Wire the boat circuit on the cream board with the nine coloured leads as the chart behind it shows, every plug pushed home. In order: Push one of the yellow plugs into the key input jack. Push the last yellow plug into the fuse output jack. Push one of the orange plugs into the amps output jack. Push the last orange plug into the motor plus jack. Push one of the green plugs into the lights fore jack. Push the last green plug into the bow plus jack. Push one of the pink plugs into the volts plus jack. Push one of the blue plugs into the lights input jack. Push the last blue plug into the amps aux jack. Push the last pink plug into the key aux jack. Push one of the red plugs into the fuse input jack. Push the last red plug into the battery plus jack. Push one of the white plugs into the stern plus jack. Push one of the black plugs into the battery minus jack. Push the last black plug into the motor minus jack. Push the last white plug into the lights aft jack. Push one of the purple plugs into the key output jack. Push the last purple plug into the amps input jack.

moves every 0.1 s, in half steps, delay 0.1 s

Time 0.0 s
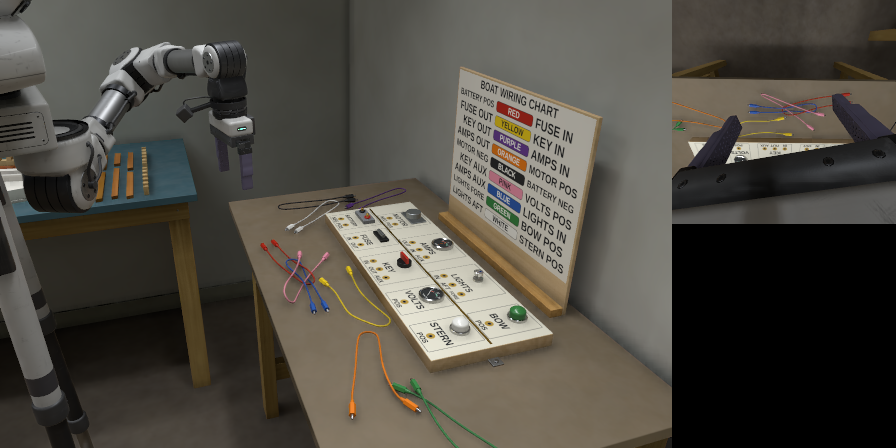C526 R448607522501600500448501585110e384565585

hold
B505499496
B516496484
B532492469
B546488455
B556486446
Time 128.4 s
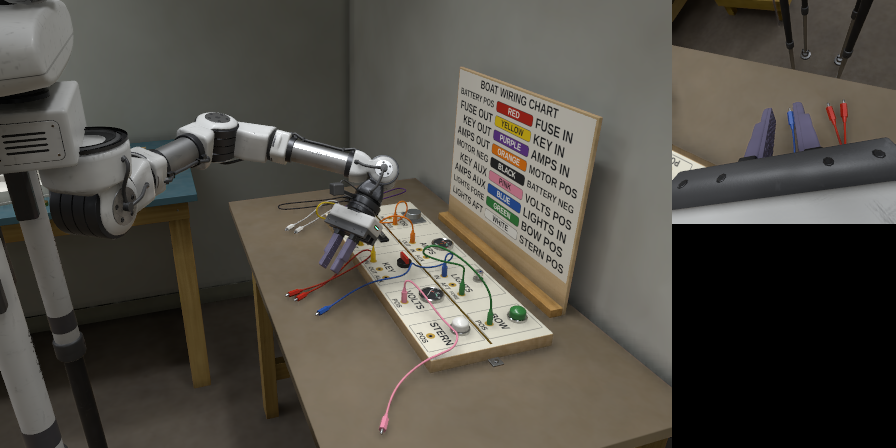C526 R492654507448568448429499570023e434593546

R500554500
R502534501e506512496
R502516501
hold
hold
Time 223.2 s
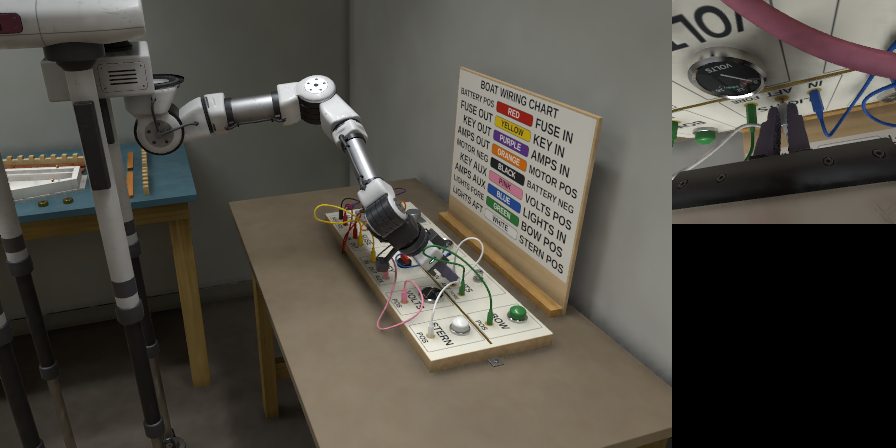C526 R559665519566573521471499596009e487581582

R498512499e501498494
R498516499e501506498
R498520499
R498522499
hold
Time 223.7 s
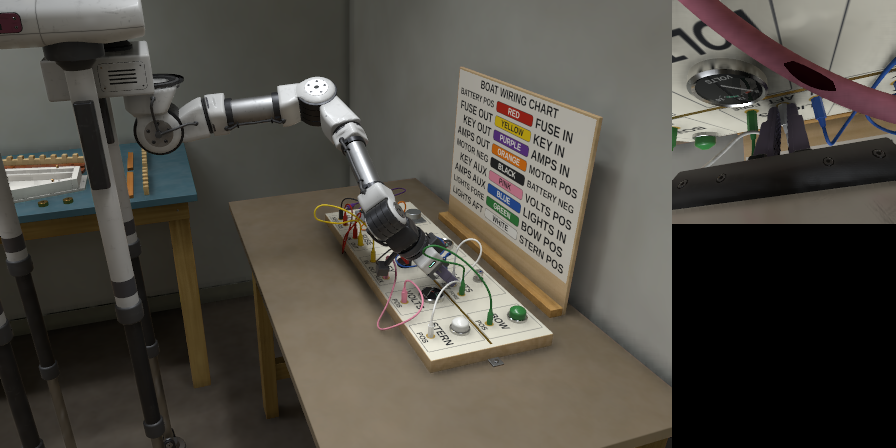C526 R560667519566572521471499596009e487582581

hold
R497508501
R499502502499500502513
hold
hold
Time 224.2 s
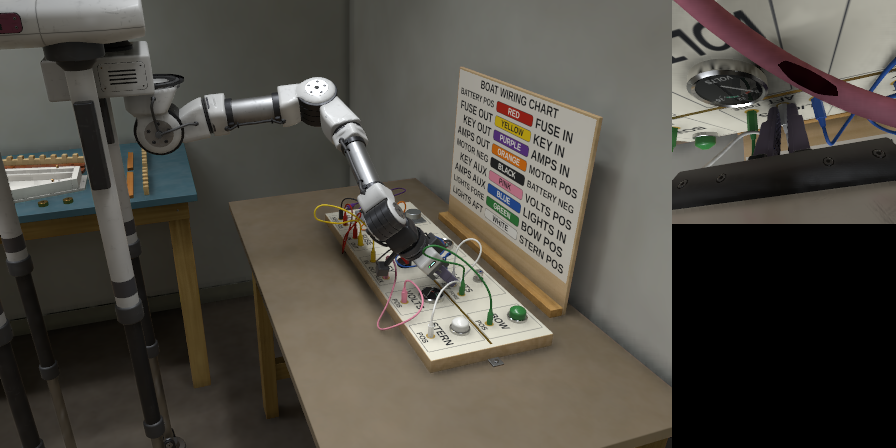C526 R560667519566572521471499596009e487582581

hold
hold
hold
R499498497
R495494497
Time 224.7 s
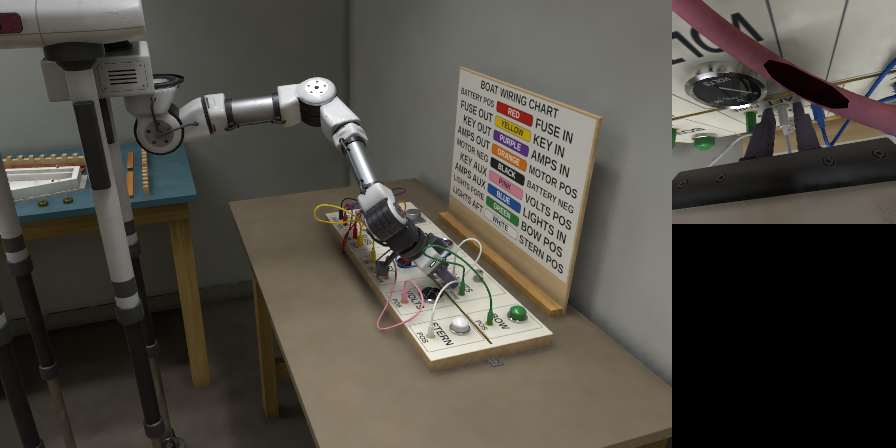C526 R559667520565573521470499596022e487582581

R489488495
R480476495499500502500
R470462492498498504500e495468506
R467440495498496508500e490454511
R465424499496494513500e487448518
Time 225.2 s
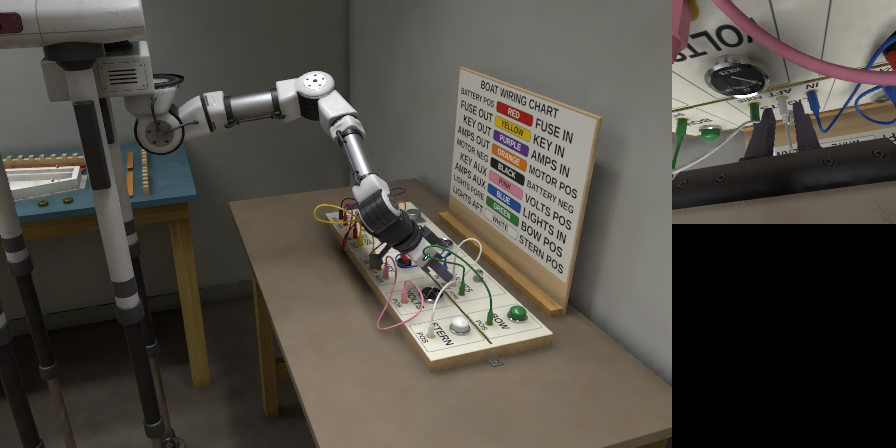C526 R555661518564574520470500595022e487579582

R464412516491488523500e482446533
R463412536489484528500e478448547
R463434560486482533500e474464563
R463460582485482535500e470478577
R463480604483480536500e463490591
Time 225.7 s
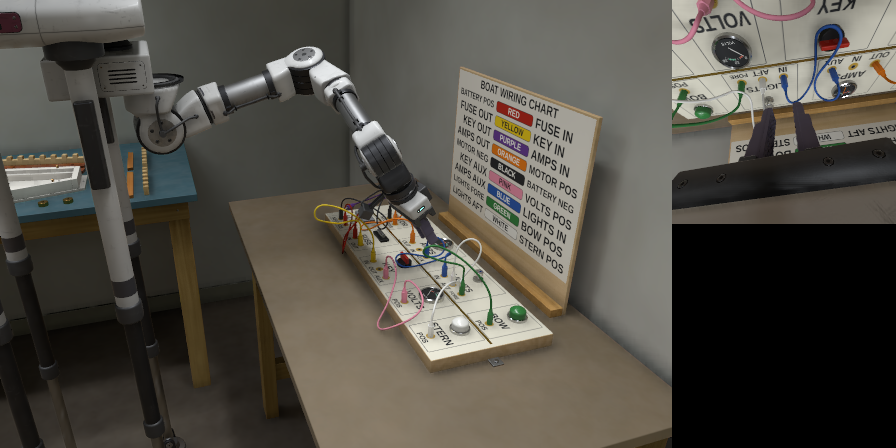C526 R546642527544587520459500591022e482567592

R462488617484480534500e457500599
R461494623482480533500e452508601
R462494621480480533500e449516598
R462494621477480534500e444518593
R462494621478480532500e442520585
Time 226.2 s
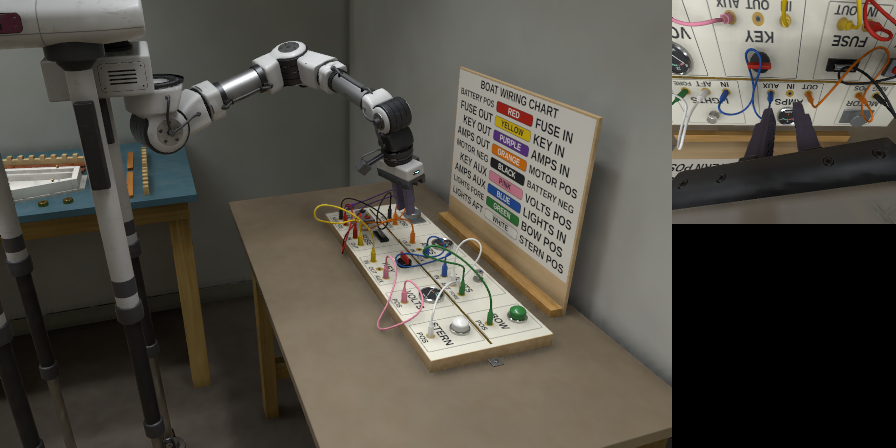C526 R536640555514598510444500583022e471567616

R464494622478480532500e441522576
R464496622476482531500e443526568
R464494622475482528500e440528565
R462494621474480527500e444532557
R464494622474480527500e448532548
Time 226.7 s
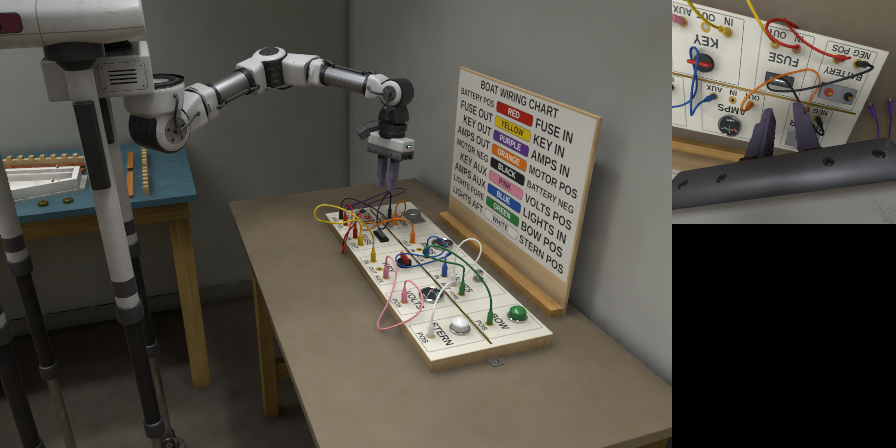C526 R527638586488599490431500573022e456573635

R464500622474480527500e454536540
R467512620473480525500e462540533
R469524616471480524500e473546525
R472542613471482524500e484558515
R476556606472482522500e497564505
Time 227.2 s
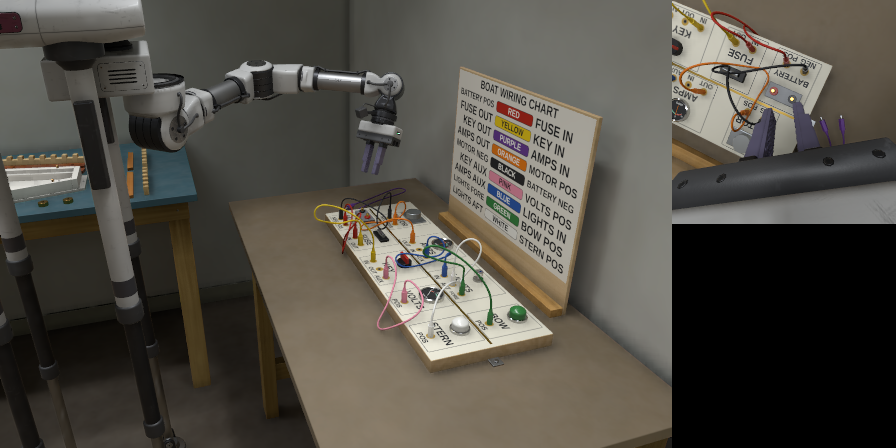C526 R518641616471588462420499559022e445582645

R480564592473484518500e506562496
R484570579478486514500
R495578557487490509500
R502584538493494505500
R504570520
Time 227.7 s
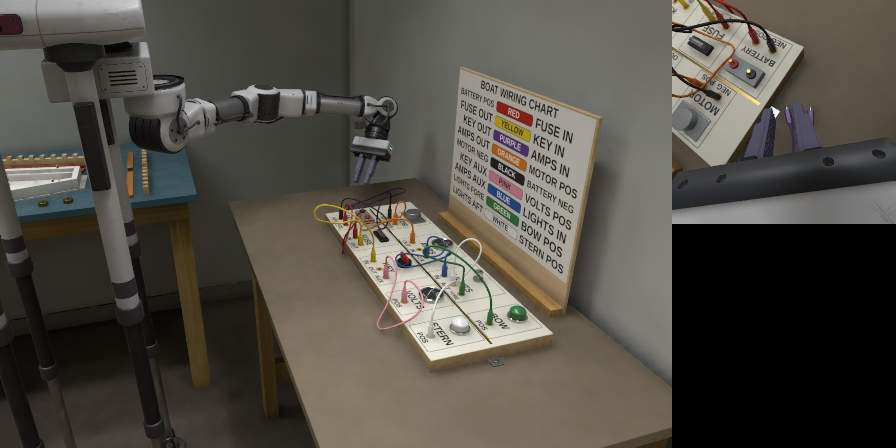C526 R514658635466575443413499549022e447598644

R505546509
R503520504
hold
hold
hold
R500506496
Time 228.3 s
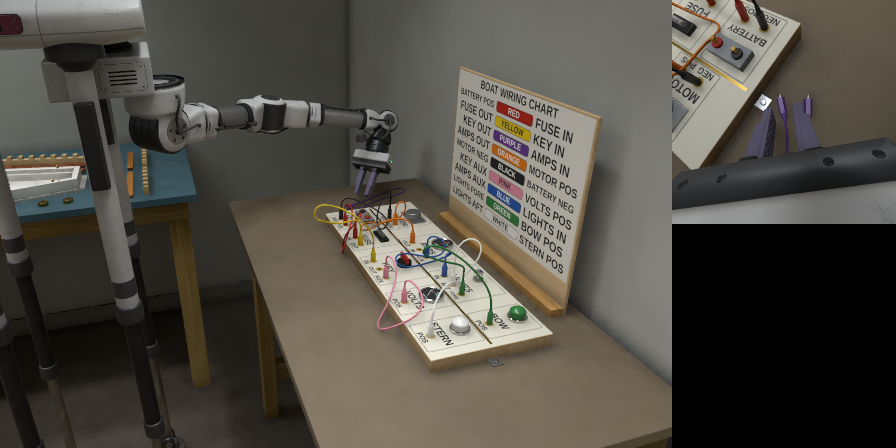C526 R515666637466574442413498549022e451604640

R499514488
R496526480e491506505
R494532475499498502500
R494532480
R495526487
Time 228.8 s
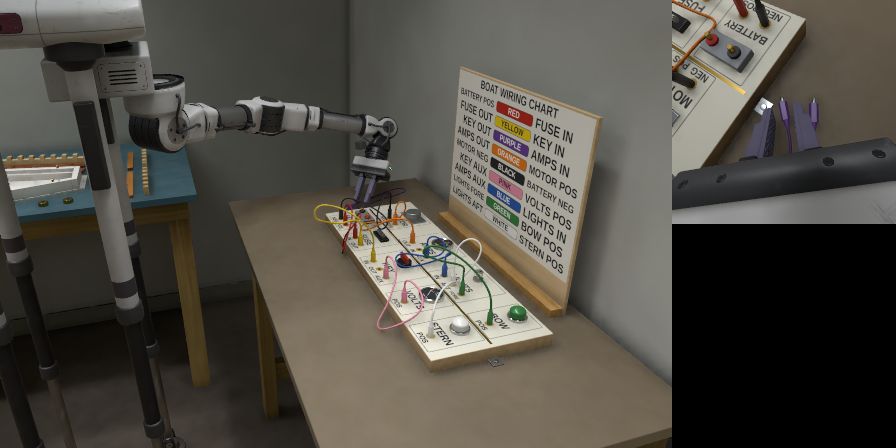C526 R514671633466574442413498549022e450606641

R498518495
R500514500
R500510500
R500508500
hold
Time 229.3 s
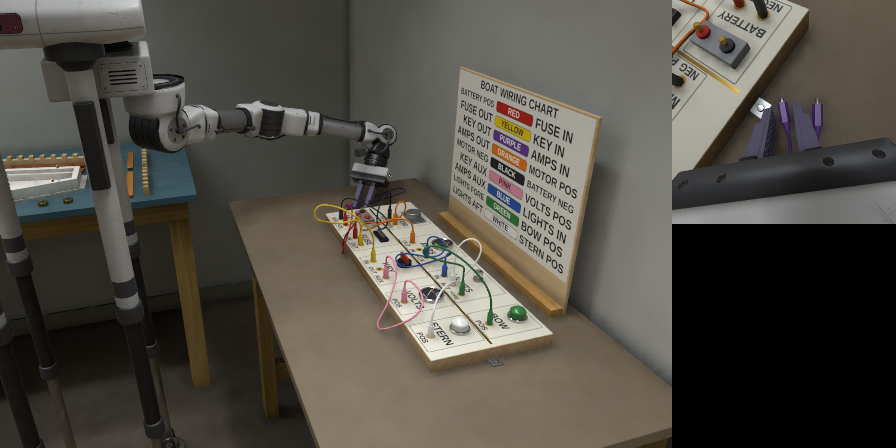C526 R514675632466574442412498548022e449608641

R500504500500500500477
hold
hold
hold
hold
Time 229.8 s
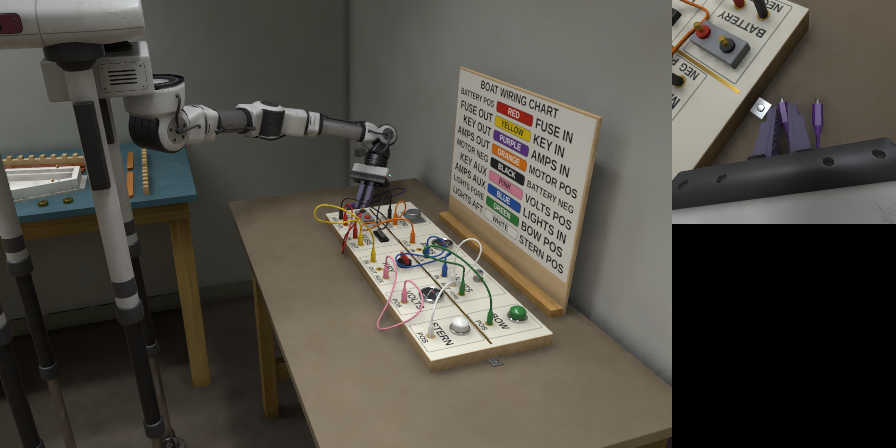C526 R514675632466574442412498548011e450609640

hold
R496494498
R488484497
R471468491501502498500
R452460484501506498500e438474541
R427464476500512500500e423472545
R406474469499516502500e410478544
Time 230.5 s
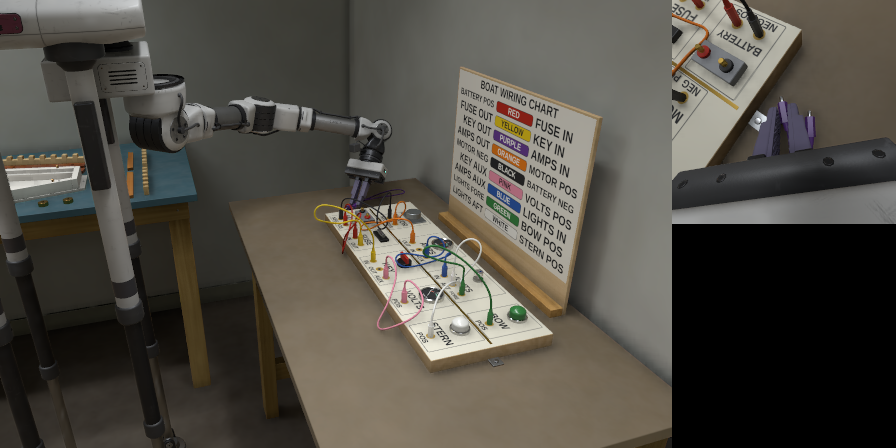C526 R508670631466575443413499550011e442605646

R386482461499520502500e402484542
R378484457499522502500e399480536
R380488449500524500500e409478528
R392490439501524498500
R414494419505526494500
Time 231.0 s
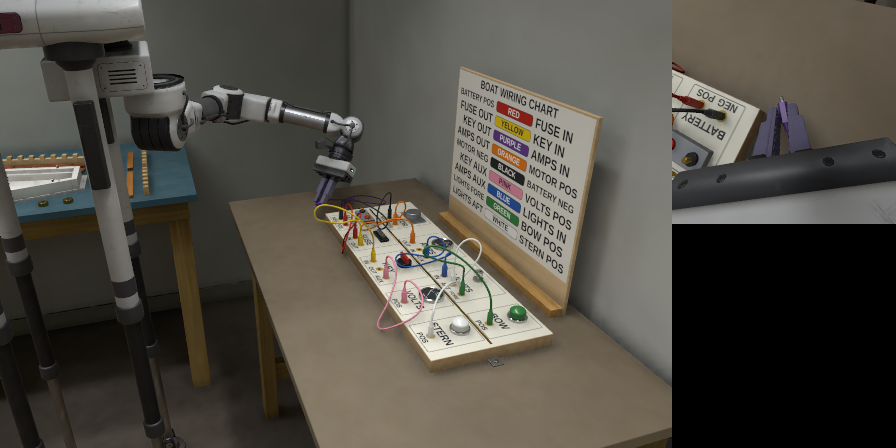C526 R482665621457575450423499564011e418600656

R437500401511528490500
R457504382514528485500e507488499
R470506373515528483500e530486497
R477508367515526478500
R482508367517524475500
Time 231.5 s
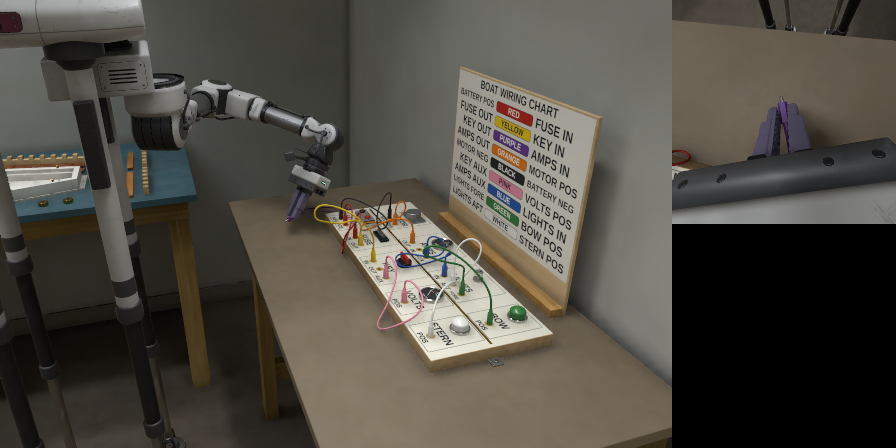C526 R466665596456584468440499580011e414597657

R489508366519516469500
R493510366521506466500
R500512365523498462500
R505512365524494458500
R508510367527492457500
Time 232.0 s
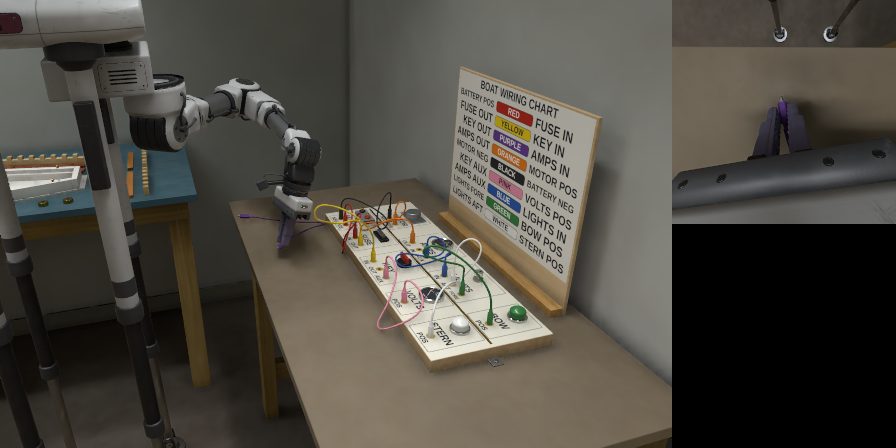C526 R464667563478597488449499586011e436595650

R510510372527492457500
R524506381527490457500e661494324
R542500389529490458500e637486306
R570490405531486457500e604478310
R592482420532486456500e571472328
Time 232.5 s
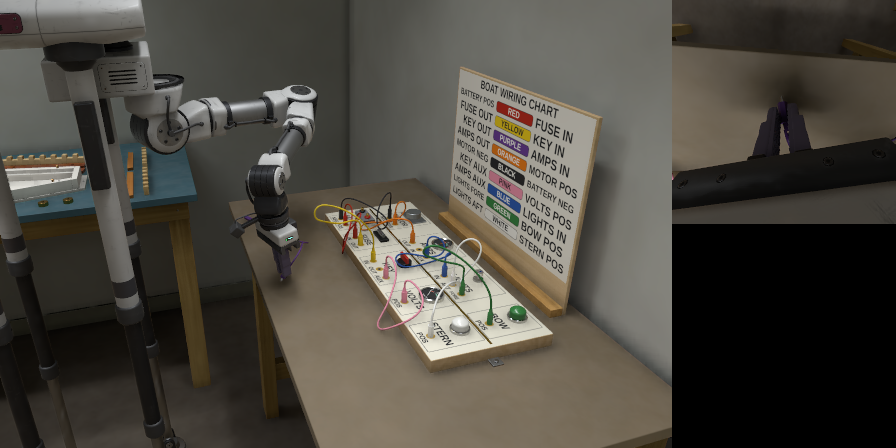C526 R469669532514598512442499582011e477593613

R606474435534484456500e545468342
R613472445533484458500e527466360
R612470469531486464500e510442385
R607470498528488469500e501438428
R601466539519490478500e494448484
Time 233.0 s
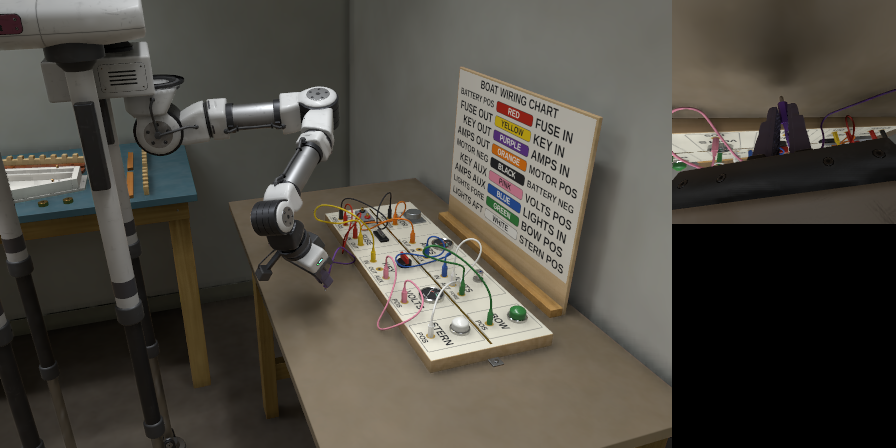C526 R494663516543580541432499573011e488584575

R592470568513494486500e492464536
R583474586509496491500e489466561
R570480585508496493500e488472558
R552498567505498494500e491486547
R537518544504498497500e497502525
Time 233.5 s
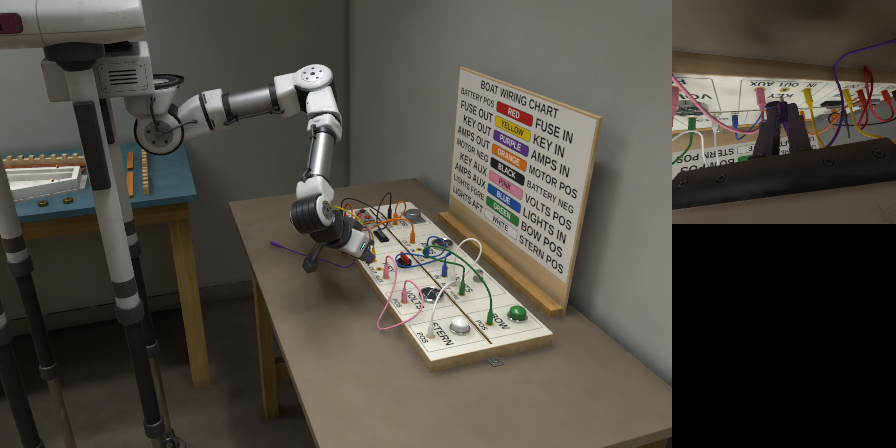C526 R516656531550568553427500569011e486574581

R520528523
R509524509501500498500
R499514502
hold
hold
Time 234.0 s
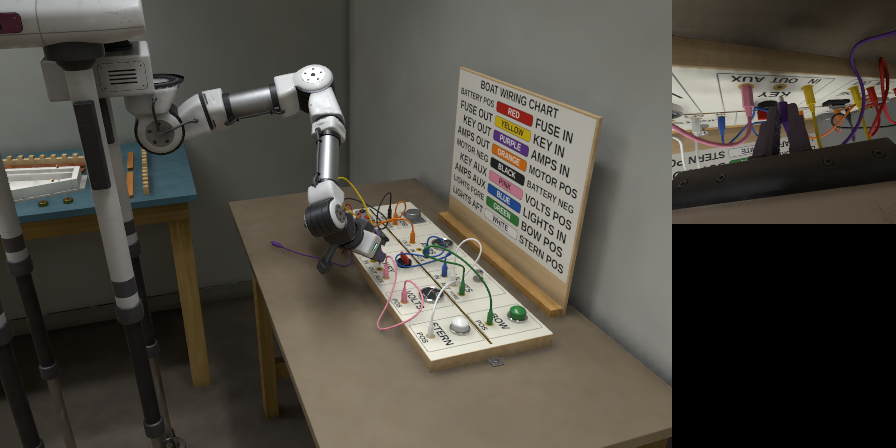C526 R521661537551566555427500568011e486576584

hold
hold
hold
hold
hold
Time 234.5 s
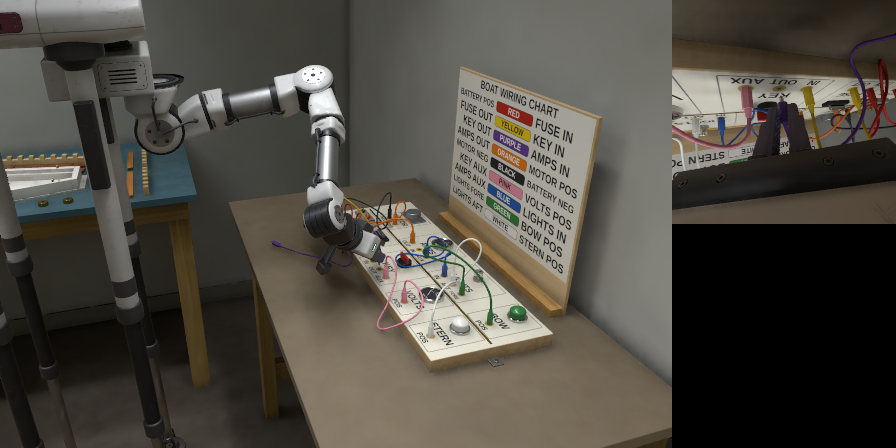C526 R521661537552566555427500568011e486576584

hold
hold
hold
R503508499
R503514499
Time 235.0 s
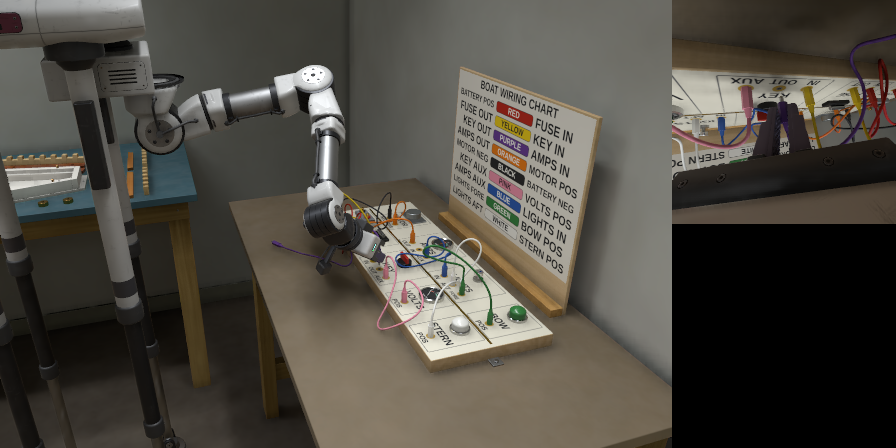C526 R521661537551566555427500568011e486576584

R503516499
R500512500
R500510500
R498508499501500503500
R498512499
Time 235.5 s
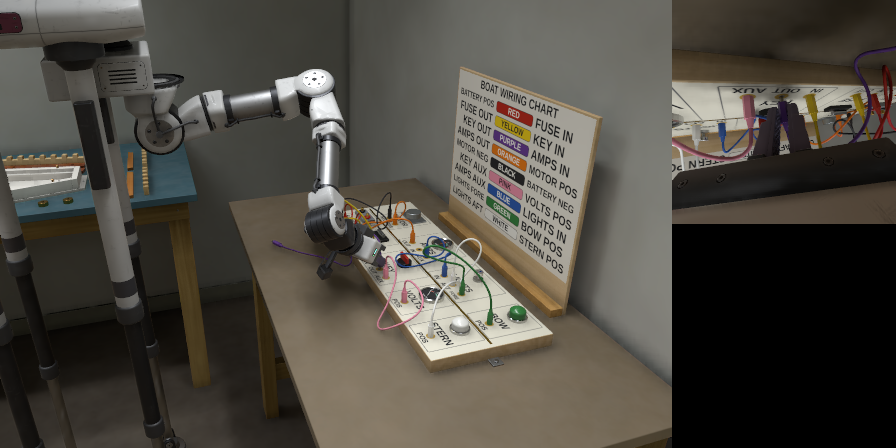C526 R521664537552566555427501568011e486578583

R498518499
R500520500497500501500
R500518500
R500514500
hold
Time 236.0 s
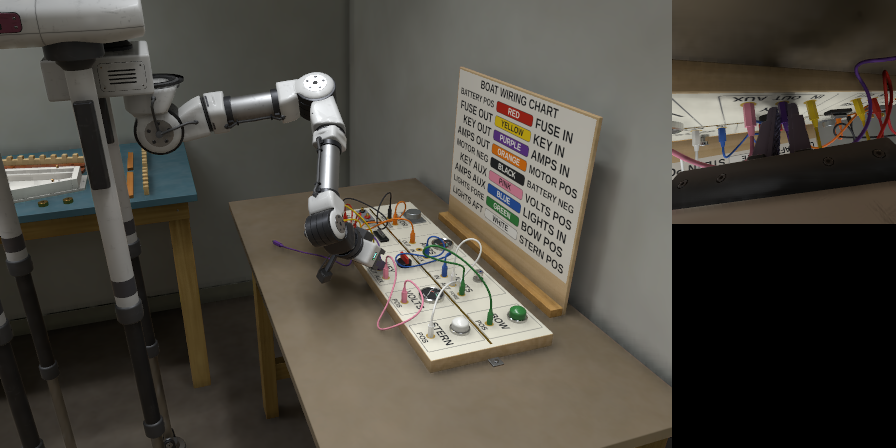C526 R521666537551566555427500568011e487580583

hold
hold
hold
hold
hold
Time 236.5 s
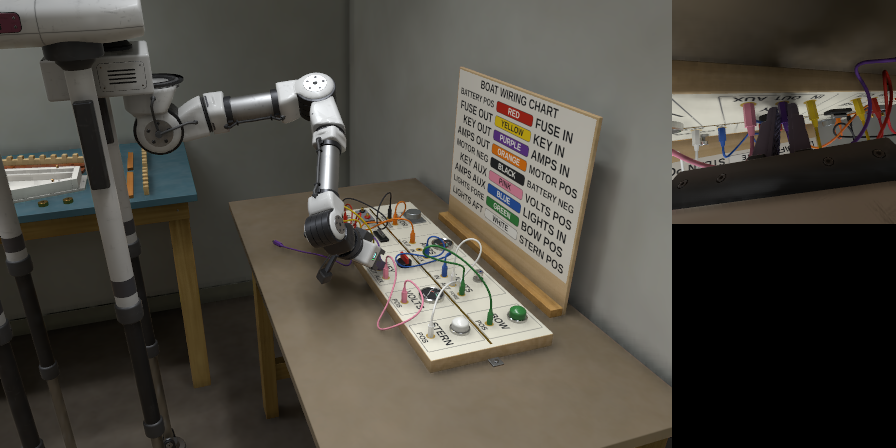C526 R521666537551566555427500568011e487580582

R502508501
R502504501499500502512e499490497
R502502501e499490497
Re500500500
hold
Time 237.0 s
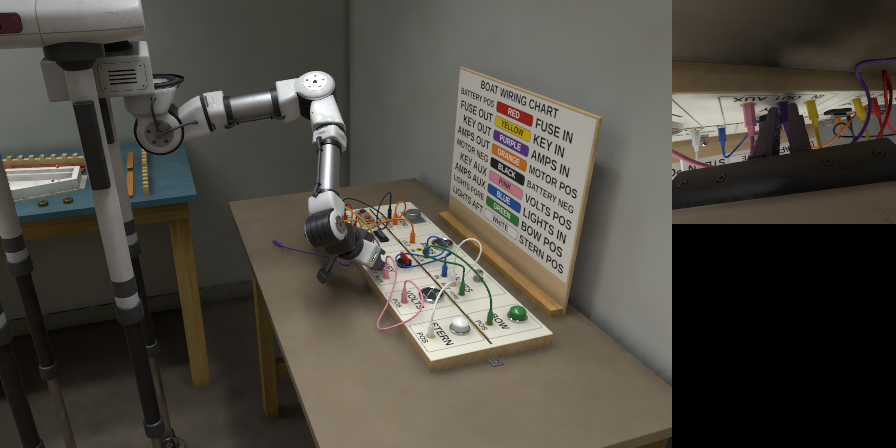C526 R521666537551566556427499568011e487579582

hold
hold
hold
R495496496
R491490491
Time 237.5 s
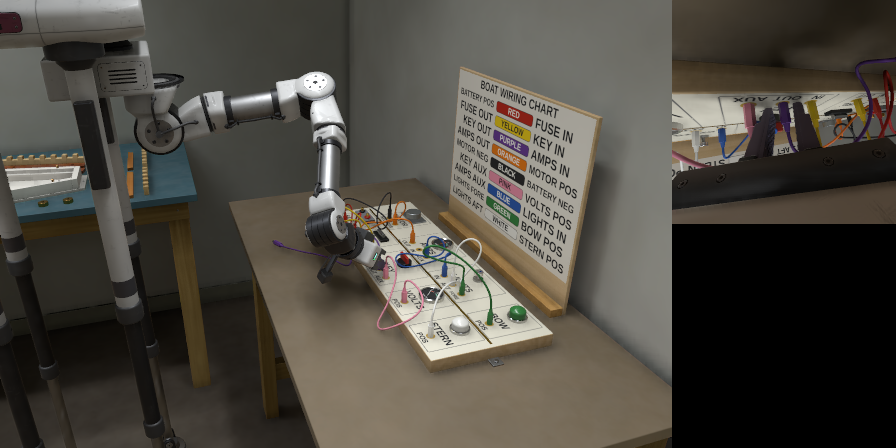C526 R521666537551566555427500568023e487579582

R480480482498502499500
R469474472497506501500
R455476461496514505500e498478490
R440484454494522508500e498480490
R423494448492532512500e498486495
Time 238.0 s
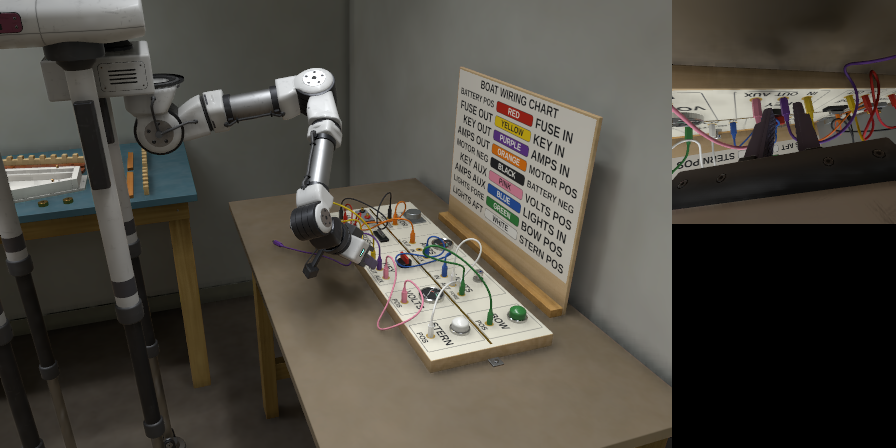C526 R514661531553568550431500573023e487577581

R412502447489540515500e498494504
R409508463485542522500e494492526
R411508482484540528500e490492548
R415510506485538535500e483492578
R418510523485536541500e472494604
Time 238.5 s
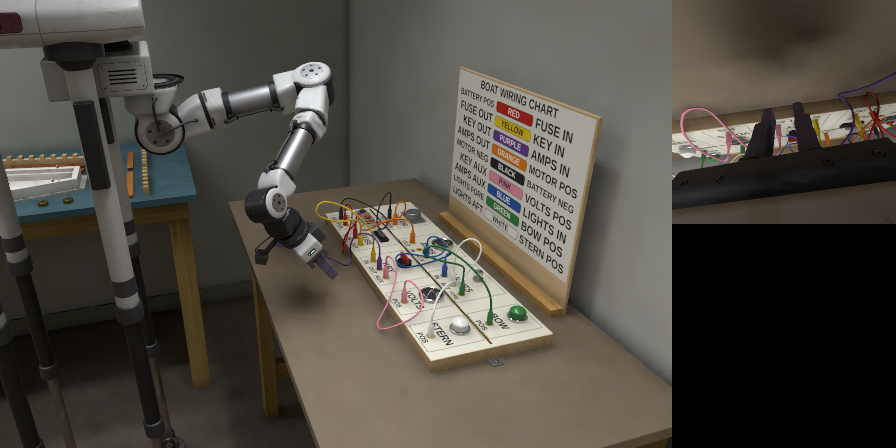C526 R492662522552582524459500591023e485574585

R421510535486536544500e462496617
R423508541487536547500e452498614
R427508545491536547500e448498608
R436508551494536546500e444498599
R448506562499538544500
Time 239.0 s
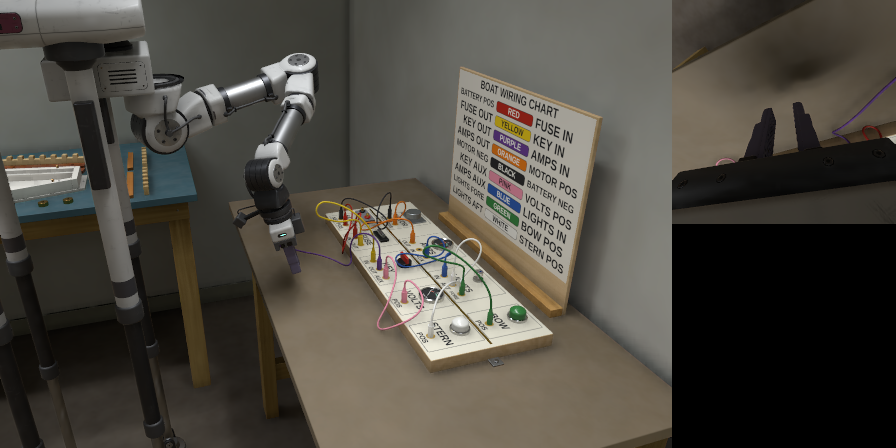C526 R473664531521598503490499599023e476573611

R461504572502540543500
R475502581503542541500
R483500587505544540500e445496560
R487500591509544537500e458490537
R487500591511546536500
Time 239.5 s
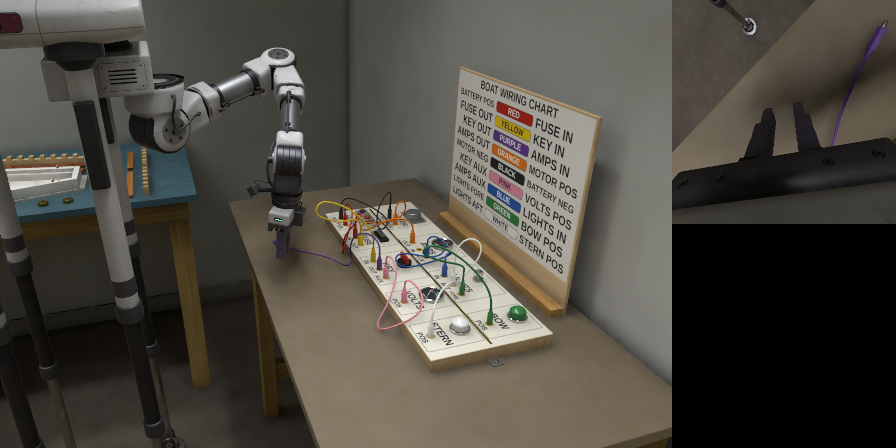C526 R465664551486599504526499597023e461573630

R486502593516546536500
R487502591519544535500
R489502583522542533500e513494486
R492502572524538534500e526490473
R497502556528536533500e546500455
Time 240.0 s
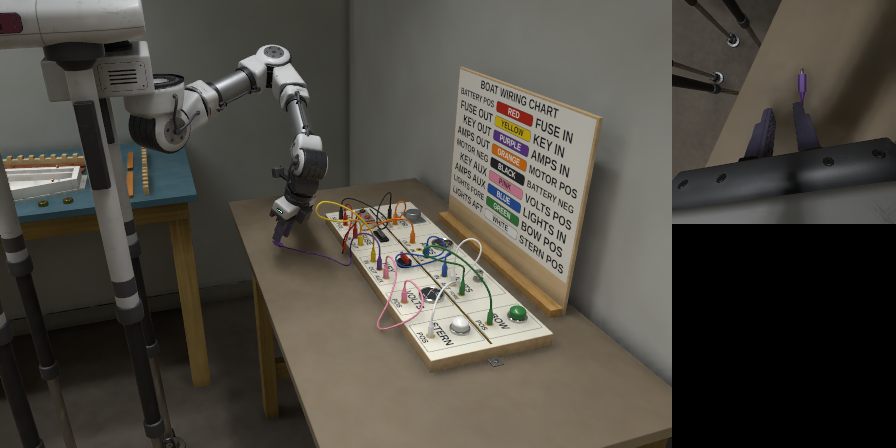C526 R462665573463588528559500581023e457572634

R501502545532530535500e557514445
R502502528526522528500
R501502516520514518500
hold
hold
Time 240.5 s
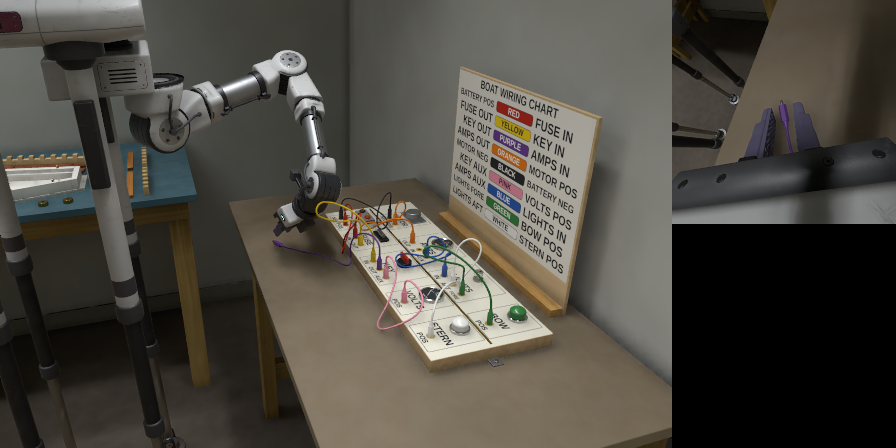C526 R462665581452569554574500567023e468574623

R500500500500500500500
hold
hold
R497508501
R493514501500498500500
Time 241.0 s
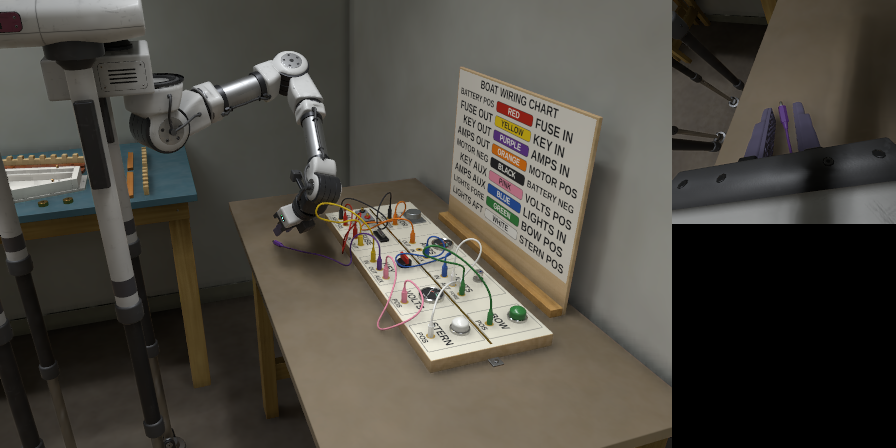C526 R462665581452569554574500567023e468574622

R489526504500496500500
R487532505500494500500
R488532506
R492526503
R497518501
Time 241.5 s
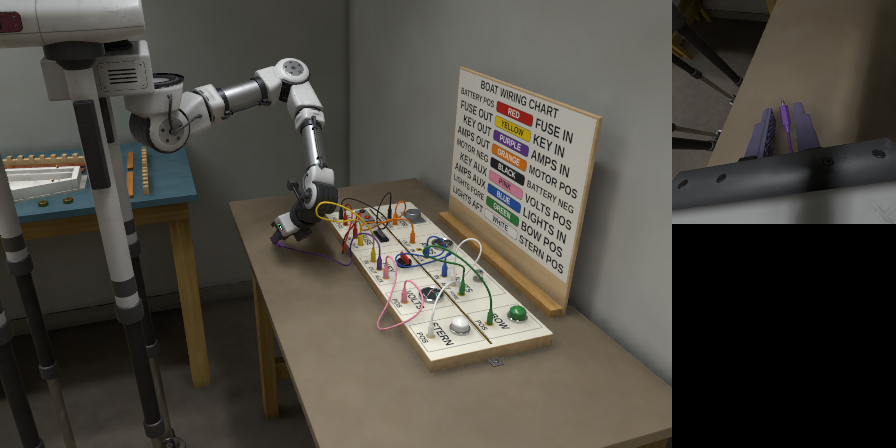C526 R459672582450569553572500569023e469579623

R500514500
R502510501
R500508500
hold
R500504500500498500500
R500504500500498500477
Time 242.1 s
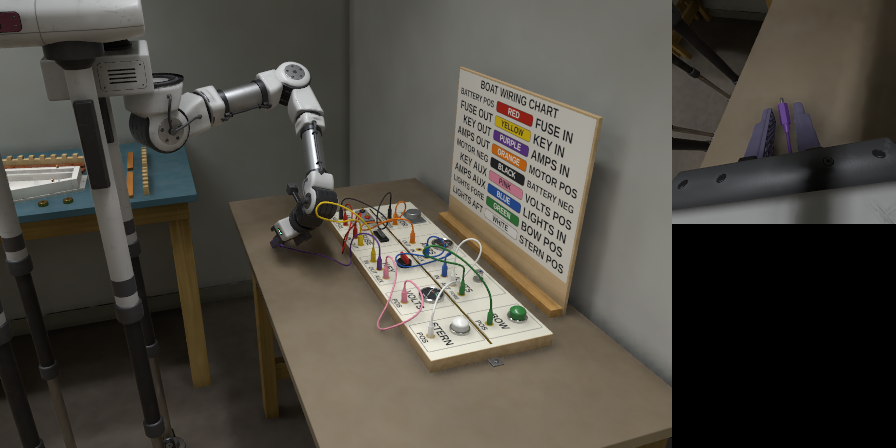C526 R459674582450569553572499569023e469581623

hold
hold
hold
hold
hold
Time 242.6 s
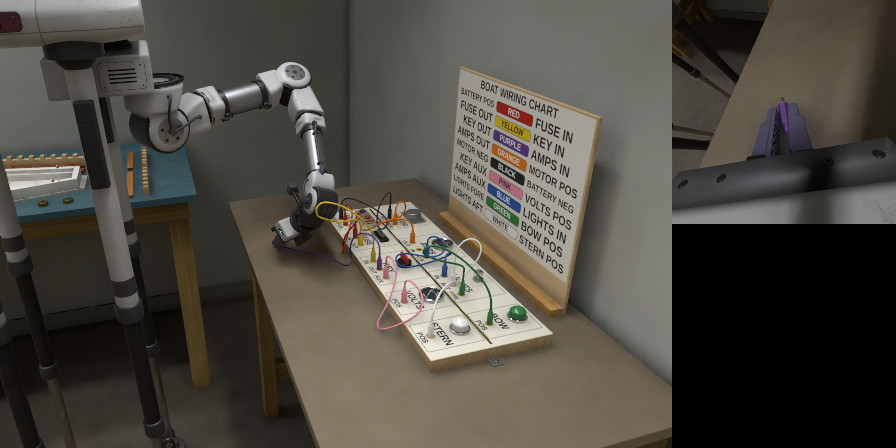C526 R459674582450568553572499570011e469581623

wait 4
R499496502495500493500e489482510
R498486499486498487500
R499472488476492475500
R499462469467486467500
R502468441467478462500
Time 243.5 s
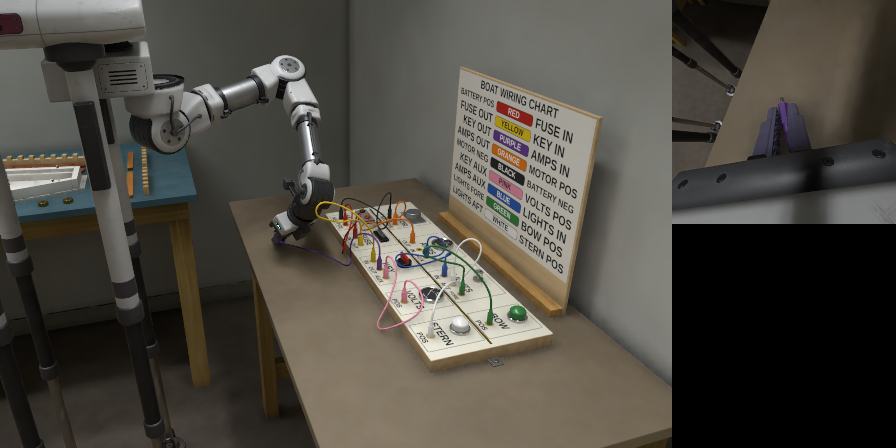C526 R459672581455577545570499571011e464576628

R504480413471474464500e474488521
R506492390474468466500e505504498
R507496375475466464500e525510481
R508496368476464462500e540516464
R510496367479466461500e555516446
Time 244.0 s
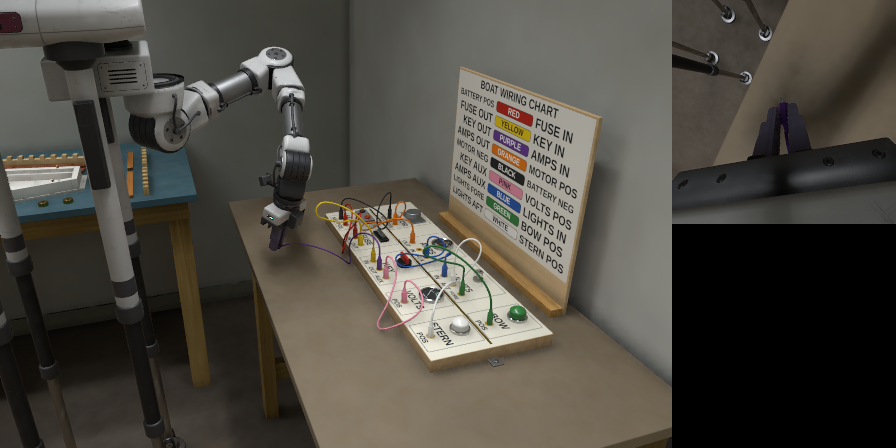C526 R460667559477596516551498586011e459573632

R521496373483472465500e567516425
R533496376486480469500e571516407
R546494380490488475500e567516401
R558492384492494479500e559514400
R563492386493498481500e550510400
